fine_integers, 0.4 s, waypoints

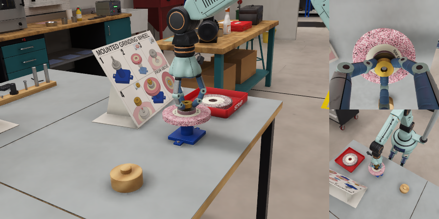R 489 -53 114, 0 0 -100, -79 62 0, 30, tips 0 -24 144, 21 11 145, -18 11 144. Base. Camera 94 827 476, 44 -82 -37, -89 -45 -5
48857,-5323,11423,13698,-28234,33,2965,0,-2351,14442,2053,1143,14466,-1831,1122,14404,0,0,0

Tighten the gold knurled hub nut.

48785,-5282,11523,22,-31375,13,1490,0,914,12349,-1953,-1153,10973,1939,-1205,11016,-3,21,-1
